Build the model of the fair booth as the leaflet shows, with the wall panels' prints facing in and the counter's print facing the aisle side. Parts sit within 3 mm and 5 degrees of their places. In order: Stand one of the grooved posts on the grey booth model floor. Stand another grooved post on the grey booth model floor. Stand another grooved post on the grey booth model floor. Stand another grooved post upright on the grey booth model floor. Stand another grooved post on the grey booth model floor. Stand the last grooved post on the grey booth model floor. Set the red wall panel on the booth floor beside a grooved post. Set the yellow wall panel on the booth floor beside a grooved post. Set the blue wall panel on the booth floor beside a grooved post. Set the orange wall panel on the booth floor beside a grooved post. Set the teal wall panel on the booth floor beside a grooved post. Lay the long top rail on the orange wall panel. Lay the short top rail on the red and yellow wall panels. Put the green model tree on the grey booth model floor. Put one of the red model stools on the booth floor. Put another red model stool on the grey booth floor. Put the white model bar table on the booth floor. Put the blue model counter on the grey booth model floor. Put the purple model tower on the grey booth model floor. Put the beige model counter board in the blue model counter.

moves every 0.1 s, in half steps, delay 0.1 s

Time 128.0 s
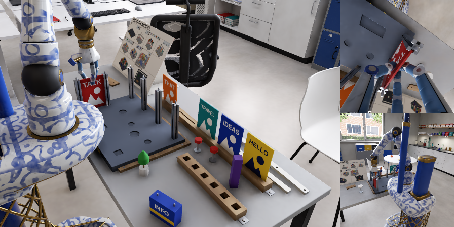C532 R420642538501600499446502584000t500490646i504504645m494504645e407520485

hold
Rt500518490i480488484m520488485
Rt500506497i493495496m507496496
R500500500t500499500i501500500m499500500
R500498500t500499500i501500500m499500500
R498490499t500499500i501501500m499501500
R498476499t500498499i502501499m499501499
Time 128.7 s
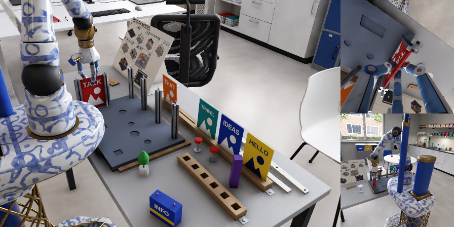C532 R420642538501600499446502584004t500488646i506505646m493505646e407520485

R500456500t500495500i506503500m495503500
R500444500t500489499i511505500m490505500
R500448500t500492500m491505501
R502460501t500496500i508504501m493503501
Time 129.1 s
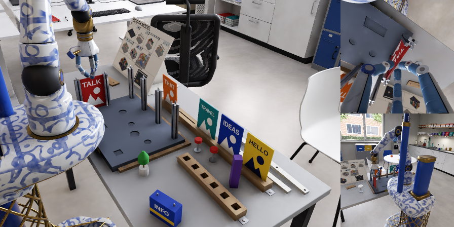C532 R420634538501600499446501584014t500482646i511507646m488508645e407517478

R502474501i504502501
R500486500
hold
R500498500
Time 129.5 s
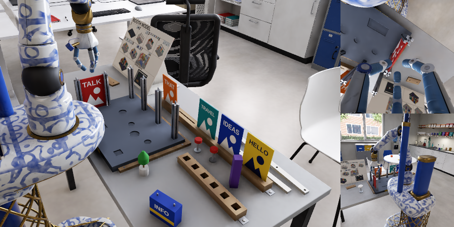C532 R420627538501600499446501584027t500478646i518511646m482511646e408516474

hold
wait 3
R500502500
hold
hold
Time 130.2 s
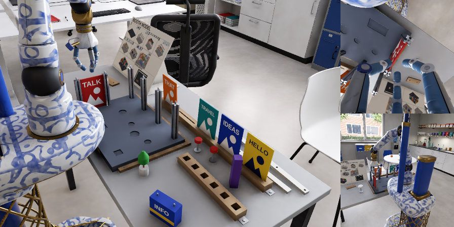C532 R420627538501600499446502584027t500478646i519511647m482511646e408516474

hold
B503501500
B510502500
B520504500
B529507500
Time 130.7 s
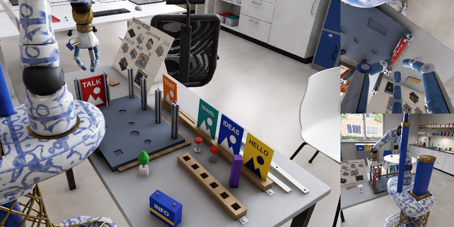C532 R421627539502600499446502584027t500478646i519511647m482511646e409516476

B534508500
B536508500
B535508500
B530507500
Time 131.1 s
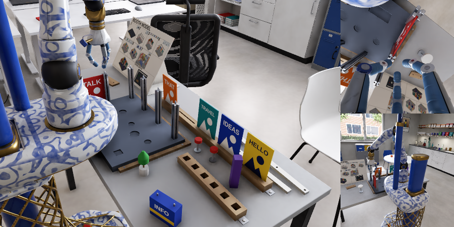C532 R432627550502600499446502584027t500478646i519511647m482511646e419516486

B521505500
B511502500
hold
hold
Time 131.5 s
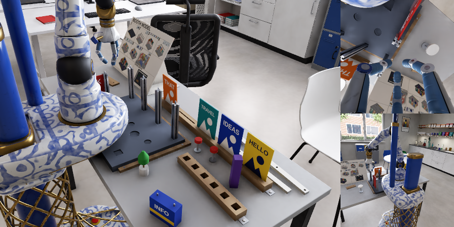C532 R439627557501600499446502584027t500478646i519511647m482511646e426516493

hold
hold
hold
R514500486500504500500
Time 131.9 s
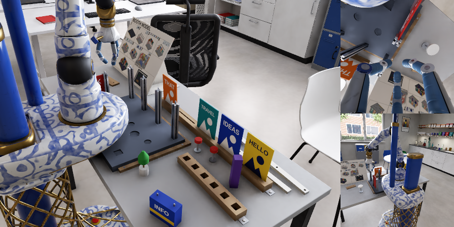C532 R439627557501600499446502584027t500478646i519511647m482511646e426516493

R531500472500510500500
R553500455500518500500
R568500441500524500500
R575500434500526500500
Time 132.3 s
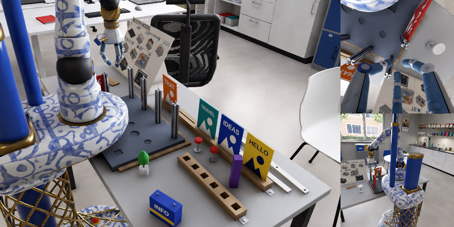C532 R445627551501600499453501588027t500478646i519511647m482511646e428515489

R578502431498526499500
R580502431498526499500
R583500430498526499500
R584500428498528499500
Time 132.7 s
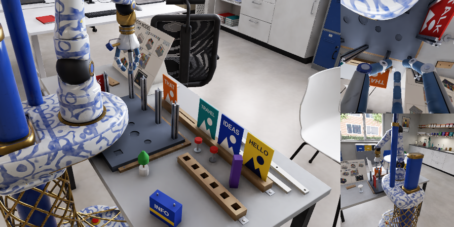C532 R462628536500600499471501596027t500478646i519511647m482511646e431514481

R581502430498528499500
R581502430498528499500
R584502428498528499500
R584500428498528499500
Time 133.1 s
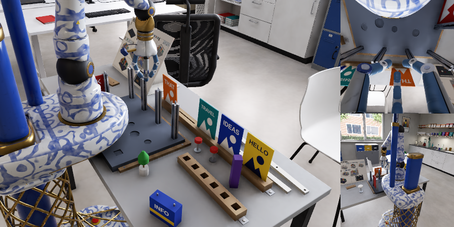C532 R480628520499600499492501600027t500478646i519511647m482511646e433514479

R583500430499526497500
R584502428499526497500
R584502428498528499500
R583500430498528499500e542514541
